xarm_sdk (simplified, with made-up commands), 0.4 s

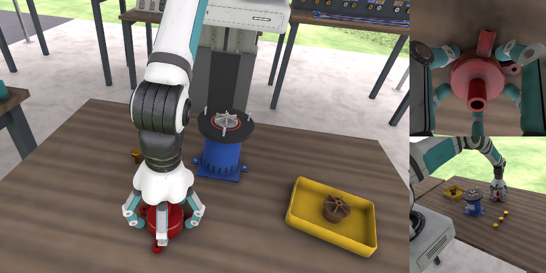R 749 0 32, 0 0 -100, 65 76 0, 84, tips 0 -50 147, 47 -15 147, 29 40 147, -29 41 147, -47 -16 147. Base. Camera 1047 107 475, -79 -11 -60, -19 98 7
arm.set_servo_cartesian([749.0, -0.1, 32.0, -180.0, -0.1, 139.7])
arm.set_gripper_position(453)
arm.move_thumb(0.0, -50.3, 147.0)
arm.move_index(47.0, -15.0, 146.9)
arm.move_middle(29.2, 40.4, 147.0)
arm.move_ring(-29.5, 40.6, 146.8)
arm.move_little(-47.2, -15.7, 146.8)
base.move(0.0, 0.0, 0.0)

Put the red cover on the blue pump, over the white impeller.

arm.set_servo_cartesian([749.0, -0.1, 32.1, -180.0, -0.1, 139.7])
arm.set_gripper_position(386)
arm.move_thumb(0.0, -42.7, 147.0)
arm.move_index(40.5, -13.1, 147.0)
arm.move_middle(25.6, 34.4, 147.0)
arm.move_ring(-25.7, 35.5, 146.8)
arm.move_little(-40.8, -13.2, 146.9)
base.move(-0.1, -0.1, 0.0)
